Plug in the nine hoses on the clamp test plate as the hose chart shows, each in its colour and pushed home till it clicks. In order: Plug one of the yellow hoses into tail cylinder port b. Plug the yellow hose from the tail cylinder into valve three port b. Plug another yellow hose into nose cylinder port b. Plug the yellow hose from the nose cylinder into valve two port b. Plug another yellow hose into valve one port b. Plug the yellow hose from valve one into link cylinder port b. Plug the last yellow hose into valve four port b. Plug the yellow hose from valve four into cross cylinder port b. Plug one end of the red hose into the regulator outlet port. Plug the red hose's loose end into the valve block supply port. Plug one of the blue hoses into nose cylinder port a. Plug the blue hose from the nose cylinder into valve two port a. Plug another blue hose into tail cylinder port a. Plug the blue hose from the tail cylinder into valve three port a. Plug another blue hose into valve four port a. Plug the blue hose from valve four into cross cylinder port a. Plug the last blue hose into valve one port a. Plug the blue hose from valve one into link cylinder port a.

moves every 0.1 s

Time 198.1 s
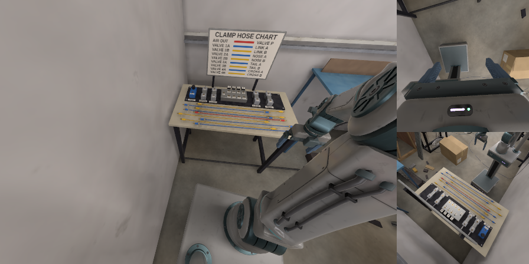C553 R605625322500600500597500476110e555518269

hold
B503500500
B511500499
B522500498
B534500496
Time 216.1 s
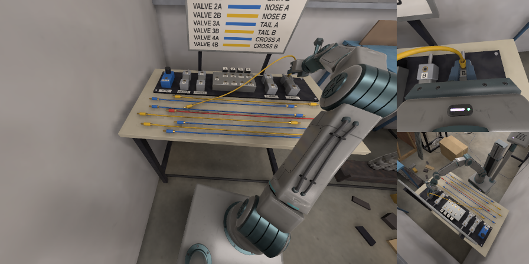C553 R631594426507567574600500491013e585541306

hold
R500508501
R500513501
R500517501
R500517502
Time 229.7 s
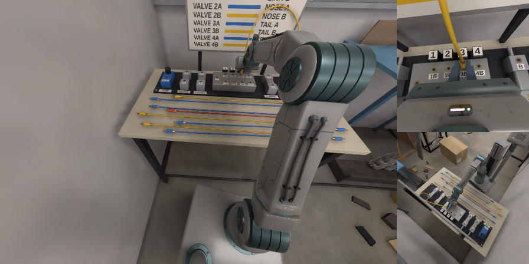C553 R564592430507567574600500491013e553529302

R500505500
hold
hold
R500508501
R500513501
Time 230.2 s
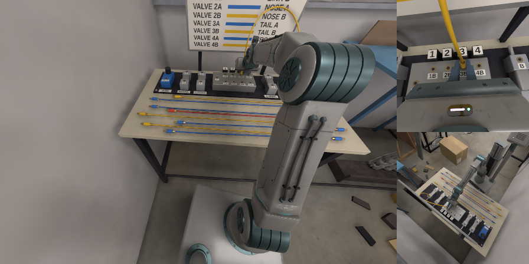C553 R564594430507566574600499491013e553529303

R500517502
R500517501
R500519502
R500519502
R500517501
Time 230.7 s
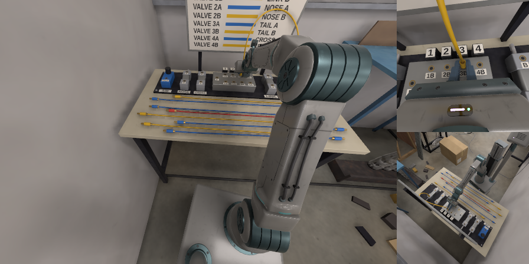C553 R564596431507565576600499491013e553530304

R500517501497500501500
hold
hold
R500511502
R500506501
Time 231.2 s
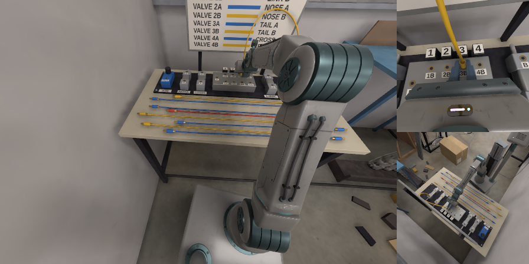C553 R564596430507565576600500491013e553530303

R500502501
R500498500
hold
hold
R500498500500500500515
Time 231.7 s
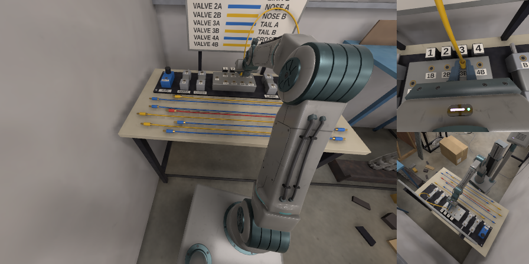C553 R564595430507567574600500491013e553530303

hold
hold
hold
R500500499
R500493491
R499484483
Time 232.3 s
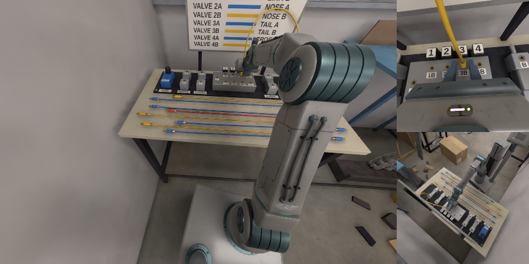C553 R564594428507567574600500491028e553529301

R498476476498502502500
R497474473495505505500
R495471471493508508500
R491472471491510511500
R483477472490511512500
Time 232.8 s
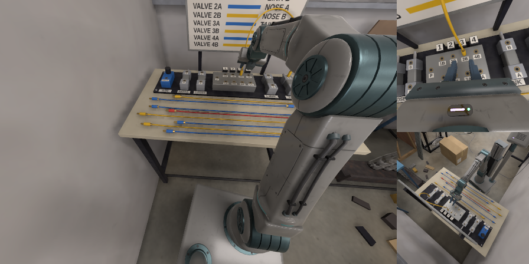C553 R562580414506574567597510480028e550523289

R473484473489510512500
R462491474489510511500
R455497476490511511500
R451499478490511511500
R451501479490510512497
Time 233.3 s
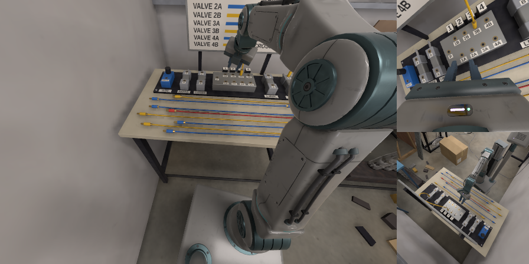C553 R541575401501586552587524458028e545521283

R450502479489510512497
R450502479489511512500
R450502479490511512500
R451502479490510512500
R451501479490510512500
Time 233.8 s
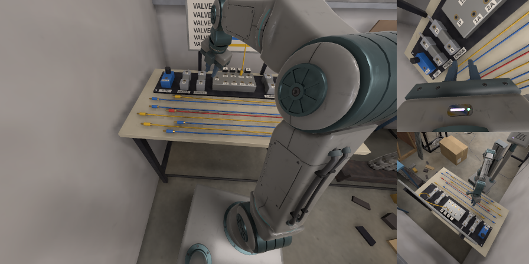C553 R514576390490593536570532437025e541521284

R450502480490510512500
R450501480490510511500
R451501480490511511500
R451501479490511512500
R451501479490510512500
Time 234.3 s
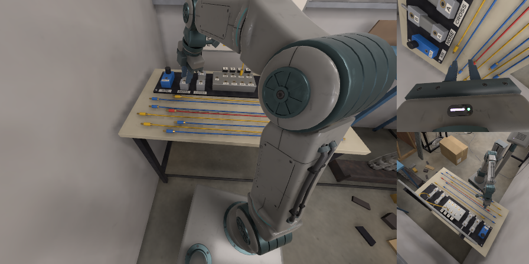C553 R490577380477594523551532420025e536522285

R450501480490510512500
R450501480490510512500
R451501479490511512500
R453502480490511512500
R457507482490510512500
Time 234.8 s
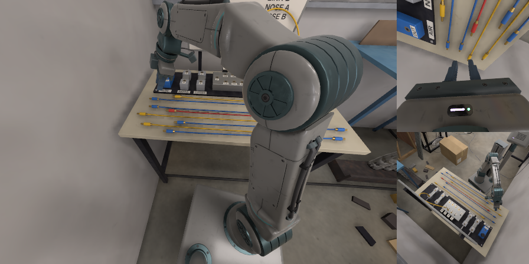C553 R463577369460591512526525407025e532523287

R462513484490510512500
R470521488490511512500
R478528491490511512500
R486536495491510512500
R493540497491509511500
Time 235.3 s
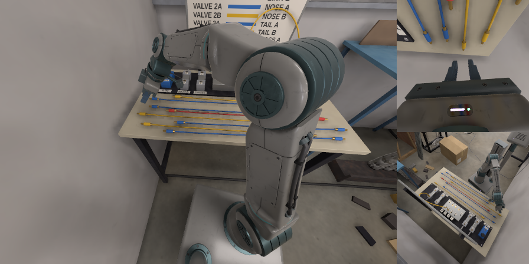C553 R445590362441580506501508400025e530524289

R498533499493507509500
R500521500496505506500
R500511500498503503500
R500506500
hold
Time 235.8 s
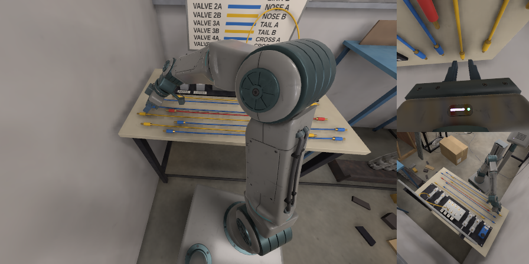C553 R445601362434575505492500400025e531525292

R501501500
hold
R500500500
hold
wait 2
R491503501500501500500
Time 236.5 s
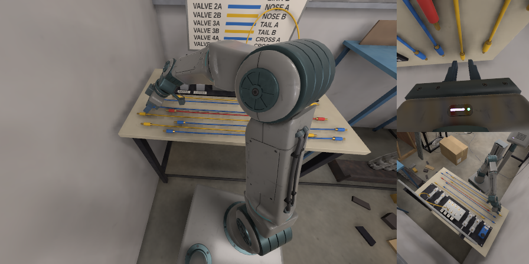C553 R444602362434575506492501400025e531525292

R482507501
R481513501
R488516501500500500495
R494518501
R498517500
